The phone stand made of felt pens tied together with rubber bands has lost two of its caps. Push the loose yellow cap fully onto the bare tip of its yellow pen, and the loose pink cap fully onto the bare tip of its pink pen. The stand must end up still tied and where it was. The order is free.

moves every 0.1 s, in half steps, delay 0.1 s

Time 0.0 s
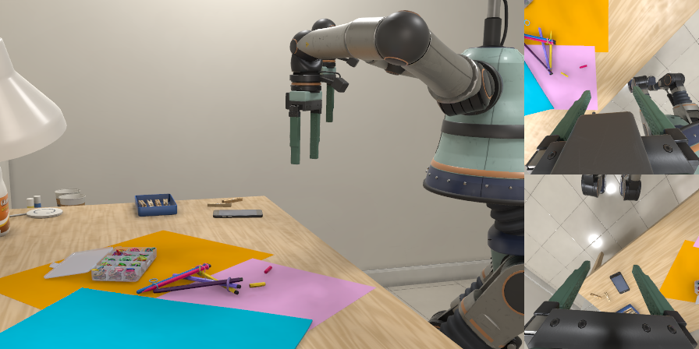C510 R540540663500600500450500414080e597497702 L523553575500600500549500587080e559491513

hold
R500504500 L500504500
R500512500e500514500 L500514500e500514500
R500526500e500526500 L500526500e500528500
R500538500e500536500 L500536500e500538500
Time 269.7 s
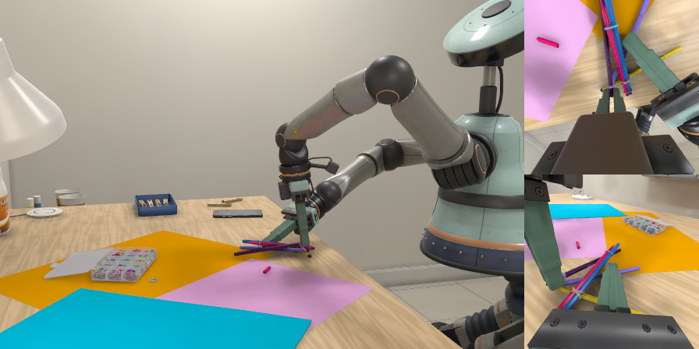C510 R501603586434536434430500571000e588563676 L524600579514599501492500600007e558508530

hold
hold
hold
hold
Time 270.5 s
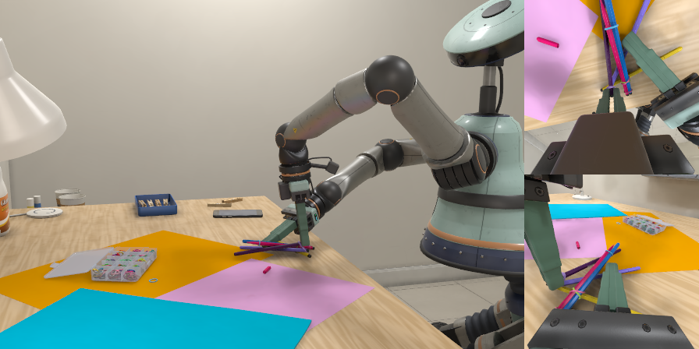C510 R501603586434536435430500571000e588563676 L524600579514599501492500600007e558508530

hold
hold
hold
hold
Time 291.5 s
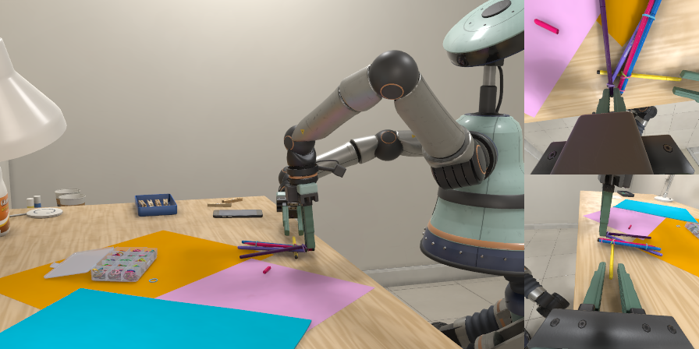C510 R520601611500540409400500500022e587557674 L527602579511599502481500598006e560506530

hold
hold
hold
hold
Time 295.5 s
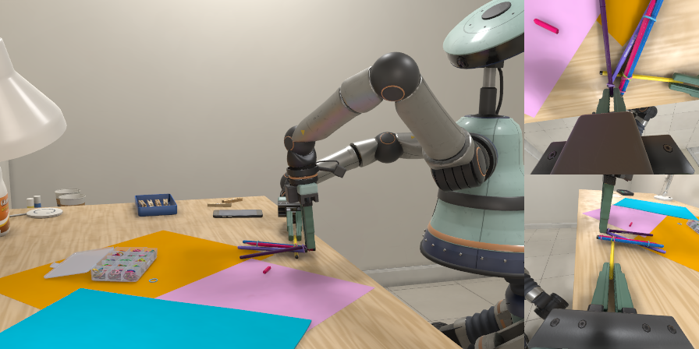C510 R520605610498541409400500502007e588558677 L527602579511599502481500598006e560507530

R513502521
R509502515
hold
hold
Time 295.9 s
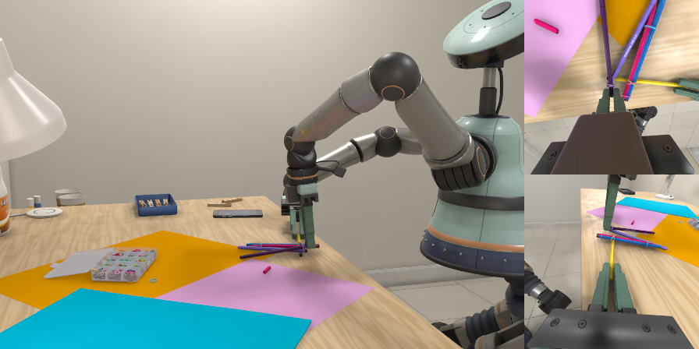C510 R522605614499541409400500502007e588555682 L527602579511599502481500598006e560507530

hold
hold
hold
hold
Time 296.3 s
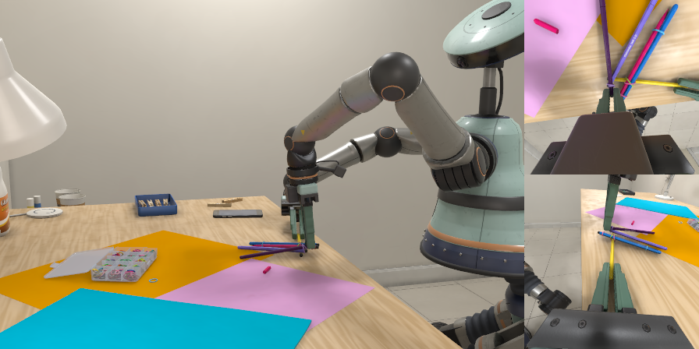C510 R522605614499541409400500502007e588555682 L527602579511599502481500598006e560507530

hold
hold
hold
hold
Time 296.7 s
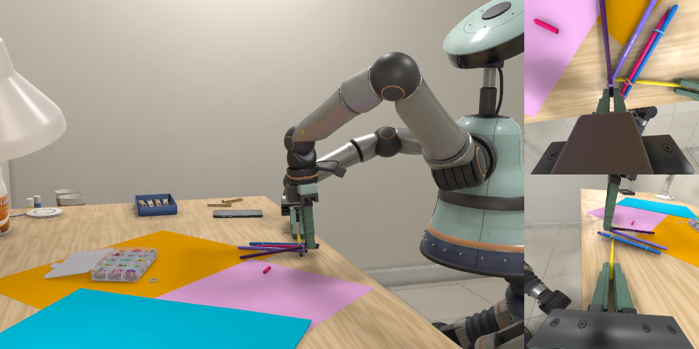C510 R522605614499541409400500502007e588555682 L527602579511599502481500598006e560507530

hold
hold
hold
hold
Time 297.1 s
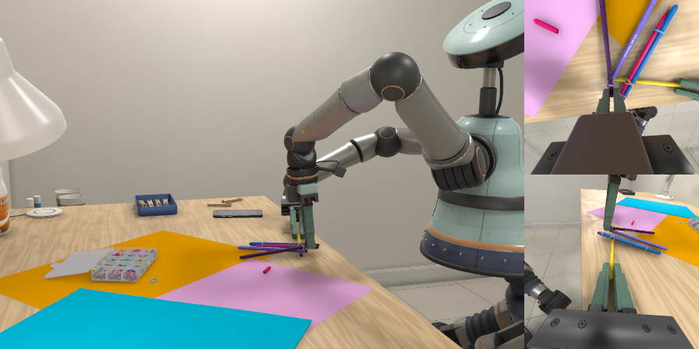C510 R522605614499541409400500502007e588555682 L527602579511599502481500598006e560507530

hold
hold
hold
hold
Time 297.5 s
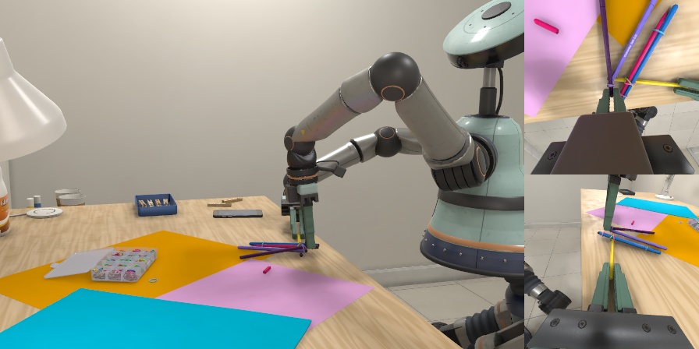C510 R522605614499541409400500502007e588555682 L527602579511599502481500598006e560507530

hold
hold
hold
hold
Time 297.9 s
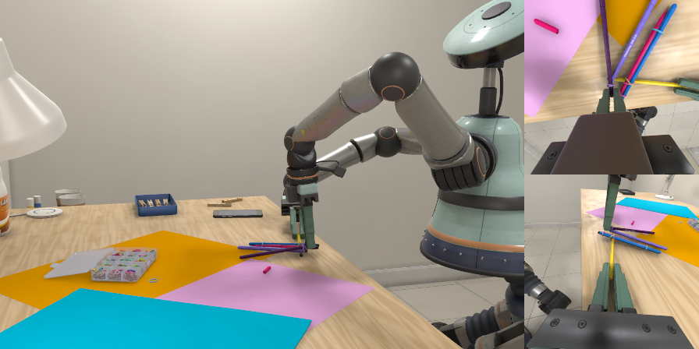C510 R522605614499541409400500502007e588555682 L527602579511599502481500598006e560507530

hold
hold
hold
hold
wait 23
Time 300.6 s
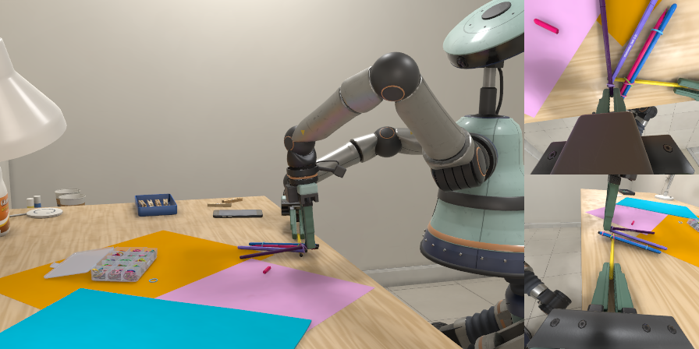C510 R522605614499541409400500502007e588555682 L527602579511599502481500598006e560507530

hold
hold
hold
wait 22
R501500507
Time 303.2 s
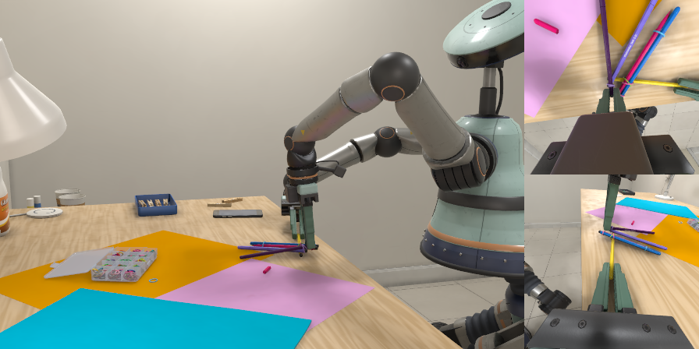C510 R522605614499541409400500502007e588555682 L527602579511599502481500598006e560507530

R504500515
R504500521 L499500502500496500500
R504502526 L497500503500492500500e495508496
R500502529 L497500503500488500500e494512493
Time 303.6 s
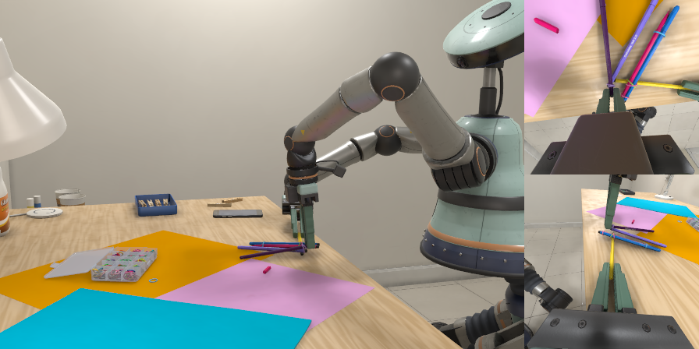C510 R523605617499541409400500502007e589554684 L527602579511599502479500598006e560507530

R498502530 L496502505499484502500e496508494
R497502531 L493504506498480504500
R496502529 L495508507498480505500
R494502524 L496508505498482505500
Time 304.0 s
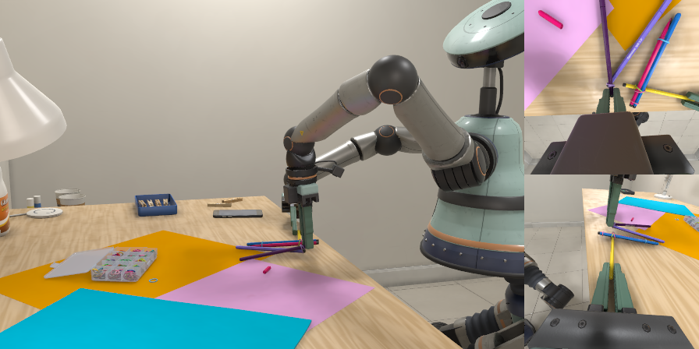C510 R523605623499541409400500502007e589554687 L525603580509600503467500594006e559508529

R495502517 L497508503498486504500
R496502509 L497506501498492504500
L498506499498498504500e498506495
L500504500498500504500e497514488
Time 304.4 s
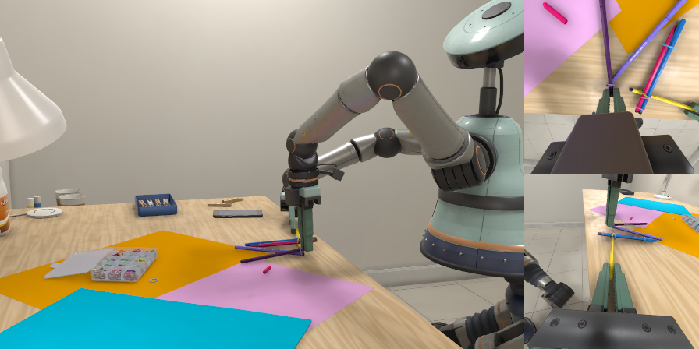C510 R522605626499540408400500501007e590556687 L525604581505600502459501591006e559507532

L500504500e498512490
Le500504496
hold
hold
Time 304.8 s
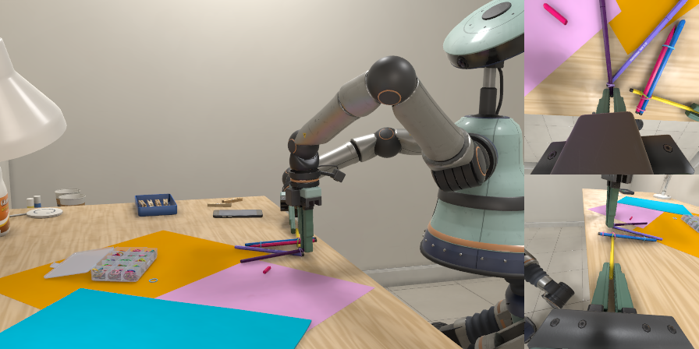C510 R522605626499540409400500501007e590556687 L525605581504600501459500591006e559509530

hold
hold
hold
hold
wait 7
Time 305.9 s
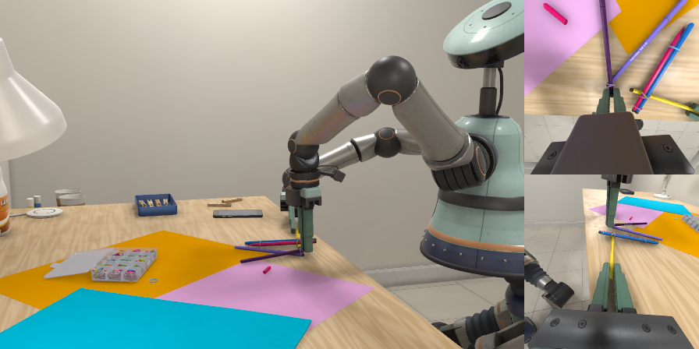C510 R522605626499540409400500501007e590556687 L525605581504600501459500591006e559509530

hold
hold
hold
hold
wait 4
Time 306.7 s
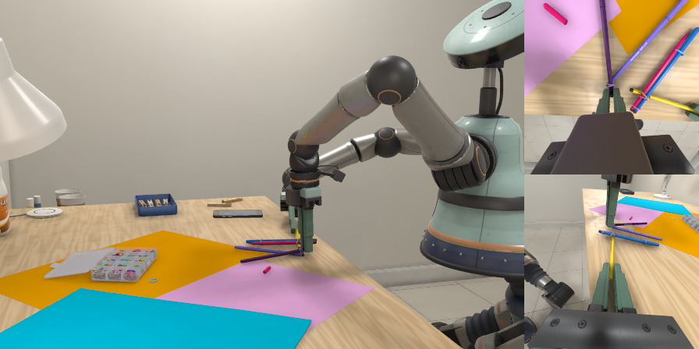C510 R522605626499540409400500501007e590556687 L525605581504600501459500591006e559509530

hold
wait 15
R498502495 L500502500500500500511
R499502493
R499502488
